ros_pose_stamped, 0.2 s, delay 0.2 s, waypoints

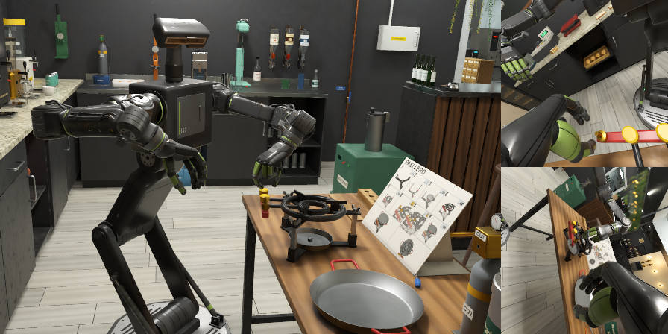R 404 -428 313, 42 2 -91, 15 98 9, 27, tips 15 26 125, 21 68 126, 4 68 125, -13 69 122, -27 70 109. L 454 -78 238, 0 0 -100, 57 82 0, 34, tips 15 -22 125, 23 -71 125, 6 -71 125, -10 -40 66, -21 -39 59. Base. Camera 1130 -1421 734, -46 84 -28, 87 49 5
right_pose: {position: {x: 0.4036, y: -0.4276, z: 0.3126}, orientation: {x: 0.086, y: 0.973, z: 0.029, w: 0.211}}
right_gripper: {position: 0.0272}
right_thumb: {thumb_x: 0.0149, thumb_y: 0.0257, thumb_z: 0.1248}
right_index: {index_x: 0.0211, index_y: 0.0682, index_z: 0.1255}
right_middle: {middle_x: 0.0041, middle_y: 0.0677, middle_z: 0.1250}
right_ring: {ring_x: -0.0126, ring_y: 0.0689, ring_z: 0.1218}
right_little: {little_x: -0.0272, little_y: 0.0700, little_z: 0.1091}
left_pose: {position: {x: 0.4545, y: -0.0785, z: 0.2385}, orientation: {x: -0.297, y: -0.955, z: 0.001, w: 0.001}}
left_gripper: {position: 0.0336}
left_thumb: {thumb_x: 0.0149, thumb_y: -0.0224, thumb_z: 0.1246}
left_index: {index_x: 0.0234, index_y: -0.0708, index_z: 0.1254}
left_middle: {middle_x: 0.0063, middle_y: -0.0713, middle_z: 0.1253}
left_ring: {ring_x: -0.0098, ring_y: -0.0401, ring_z: 0.0660}
left_little: {little_x: -0.0210, little_y: -0.0393, little_z: 0.0592}
base: {forward: 0.0000, left: 0.0000, turn_left: 0.000}

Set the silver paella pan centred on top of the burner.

right_pose: {position: {x: 0.4027, y: -0.4264, z: 0.3134}, orientation: {x: 0.085, y: 0.973, z: 0.029, w: 0.211}}
right_thumb: {thumb_x: 0.0150, thumb_y: 0.0258, thumb_z: 0.1248}
right_index: {index_x: 0.0211, index_y: 0.0688, index_z: 0.1252}
right_middle: {middle_x: 0.0041, middle_y: 0.0683, middle_z: 0.1250}
right_ring: {ring_x: -0.0126, ring_y: 0.0687, ring_z: 0.1218}
right_little: {little_x: -0.0281, little_y: 0.0702, little_z: 0.1091}
left_pose: {position: {x: 0.4537, y: -0.0772, z: 0.2387}, orientation: {x: -0.295, y: -0.955, z: 0.003, w: 0.002}}
left_gripper: {position: 0.0342}
left_thumb: {thumb_x: 0.0155, thumb_y: -0.0218, thumb_z: 0.1246}
left_index: {index_x: 0.0235, index_y: -0.0712, index_z: 0.1253}
left_middle: {middle_x: 0.0061, middle_y: -0.0707, middle_z: 0.1255}
left_ring: {ring_x: -0.0099, ring_y: -0.0410, ring_z: 0.0658}
left_little: {little_x: -0.0214, little_y: -0.0393, little_z: 0.0586}
base: {forward: 0.0059, left: -0.0121, turn_left: 0.018}
